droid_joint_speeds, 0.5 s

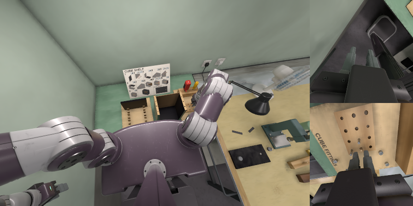R joints 40 77 31 60 -1 11 -127, 354 -438 889, 0 -1 -100, 100 -3 0, 14. L joints 120 -2 23 131 0 27 -90, -63 401 1265, -1 1 -100, 49 -87 -1, 30. Torso joints 995. Base. Camera 0 -12 1848, 41 -7 -91, -18 -98 0

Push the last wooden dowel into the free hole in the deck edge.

[0.01, 0.09, -0.03, -0.07, 0.00, 0.01, -0.01, 0.85, 0.00, 0.00, 0.00, 0.00, 0.00, 0.00, 0.00, 0.69, 0.000, 0.000, 0.000, 0.000]
